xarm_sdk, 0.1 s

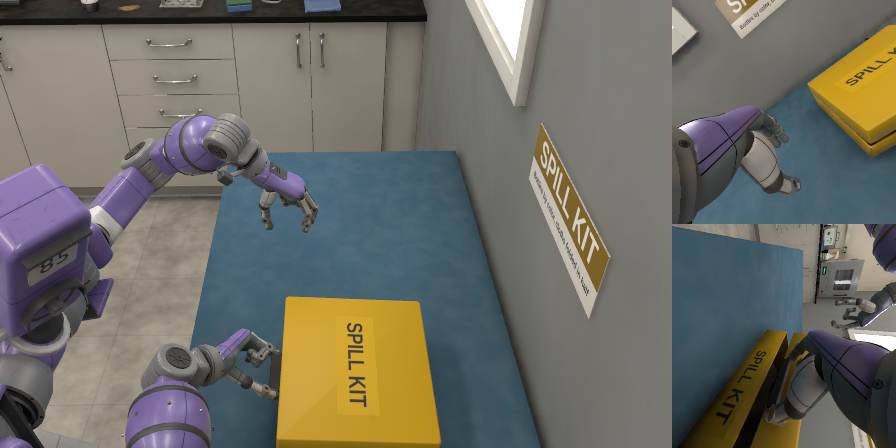R 486 41 898, 80 1 -61, -1 100 0, 51, tips 16 3 124, 15 91 125, 6 45 62, -10 43 56. L 501 335 1002, 0 0 -100, -100 0 0, 56, tips 15 -11 124, 23 -82 126, 6 -83 125, -10 -40 66. Base. Camera 595 -724 1838, 0 78 -62, 100 -1 0
right.set_servo_cartesian([485.6, 41.3, 898.2, -180.0, 52.7, -179.5])
right.set_gripper_position(448)
right.move_thumb(16.0, 2.6, 124.3)
right.move_index(14.9, 91.5, 125.4)
right.move_middle(6.3, 44.9, 62.2)
right.move_ring(-10.0, 43.4, 55.9)
left.set_servo_cartesian([500.5, 334.7, 1002.5, 179.8, 0.0, -89.9])
left.set_gripper_position(499)
left.move_thumb(14.7, -11.2, 124.4)
left.move_index(23.4, -82.3, 125.6)
left.move_middle(6.4, -82.7, 125.4)
left.move_ring(-9.7, -40.1, 65.7)
base.move(0.0, 0.0, 0.0)

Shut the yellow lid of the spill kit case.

right.set_servo_cartesian([488.9, 41.3, 897.3, -179.9, 52.7, -179.5])
right.set_gripper_position(314)
right.move_thumb(15.1, 28.3, 122.3)
right.move_index(16.9, 67.9, 124.9)
right.move_middle(6.3, 44.5, 62.9)
right.move_ring(-10.0, 43.0, 55.9)
left.set_servo_cartesian([500.8, 334.6, 1002.3, 179.8, 0.0, -89.9])
left.set_gripper_position(496)
left.move_thumb(14.7, -11.0, 124.4)
left.move_index(23.3, -81.8, 125.6)
left.move_middle(6.3, -82.7, 125.3)
left.move_ring(-9.7, -40.0, 65.8)
base.move(-0.1, 0.1, 0.0)
